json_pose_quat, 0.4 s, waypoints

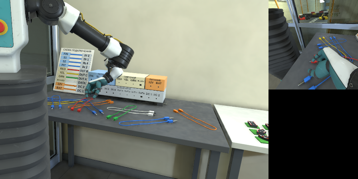R 255 -387 96, -52 39 -76, 59 81 1, 16, tips 15 25 125, 15 68 125, 6 44 74, -10 40 66, -22 39 60. Base. Camera -805 -173 395, 88 -41 -23, -41 -91 6
{"arm": {"position": [0.255, -0.387, 0.096], "rotation": [0.325, -0.289, -0.893, -0.112], "gripper": 0.016, "thumb": [0.015, 0.025, 0.125], "index": [0.015, 0.068, 0.125], "middle": [0.006, 0.044, 0.074], "ring": [-0.010, 0.040, 0.066], "little": [-0.022, 0.039, 0.060]}, "base": [0.000, 0.000, 0.000]}

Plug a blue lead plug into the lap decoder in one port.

{"arm": {"position": [0.254, -0.467, 0.060], "rotation": [0.315, -0.259, -0.909, -0.090], "index": [0.015, 0.069, 0.125], "middle": [0.006, 0.044, 0.073], "little": [-0.021, 0.039, 0.060]}}
